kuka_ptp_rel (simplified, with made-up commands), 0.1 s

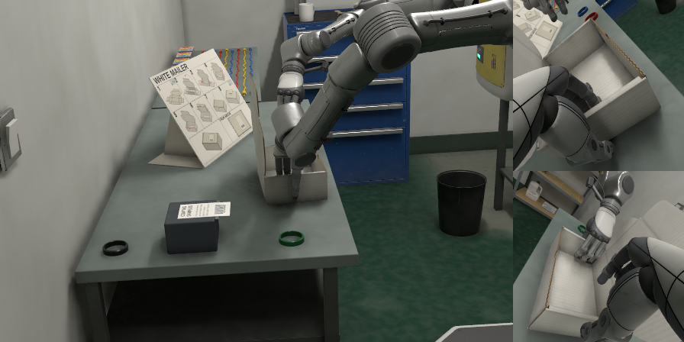R joints 53 64 -60 112 99 -39 -31, 610 -153 1011, 9 23 -97, 22 95 24, 39, tips 12 13 134, 16 89 135, 7 47 80, -11 43 72. L joints 87 44 -126 85 -4 22 80, 625 89 916, 0 0 -100, -9 100 0, 35, tips 14 -25 135, 25 -77 136, 6 -77 135, -12 -77 131. Torso joints 815. Base. Camera 686 1708 1580, 2 -94 -35, -100 1 -6

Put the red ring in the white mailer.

R: PTP_REL {A1 -0.52, A2 1.50, A3 0.09, A4 -1.44, A5 2.32, A6 -1.06, A7 -2.68}
R: GRIP(38.7)
L: PTP_REL {A1 -0.11, A2 -0.05, A3 0.03, A4 -0.08, A5 0.00, A6 -0.02, A7 -0.06}
L: GRIP(35.3)
SET_torso({t1 0.9})
